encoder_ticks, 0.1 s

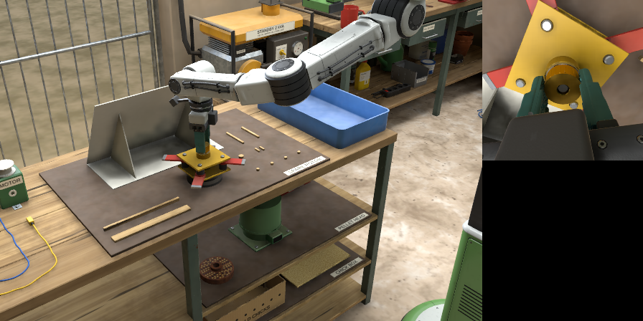R joints -91 73 97 76 -75 -80 154, 681 398 127, 0 0 -100, -63 78 0, 38. Torso joints 581. Base. Camera -528 1188 903, 68 -53 -50, -62 -79 -1
1012,2880,3149,2911,1195,1142,3798,38,581,0,0,2048

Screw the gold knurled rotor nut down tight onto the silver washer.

1010,2880,3150,2913,1195,1143,3806,28,581,0,0,2048
